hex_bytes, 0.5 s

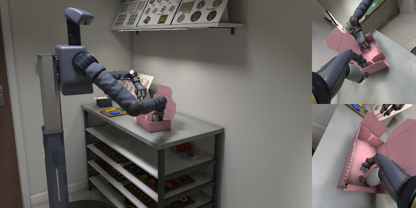R -1 590 1808, 1 100 -1, -19 1 98, 16, tips 15 30 124, 24 62 125, 6 61 124, -10 42 59, -22 41 54. L -116 464 2042, 8 99 -12, -53 15 84, 17, tips 15 -30 124, 24 -62 125, 6 -63 126, -10 -40 61, -22 -40 55. Base. Camera 1457, 0 23 97, 100 0 0

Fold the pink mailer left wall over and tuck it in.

800800800800800800C817FF7F380D7FC81E8068008008008008008167FC80181F7F29BB9A4BEC7D0752E528017AB80380684E8017FF8527FE8018038317FB7FE81A800800800
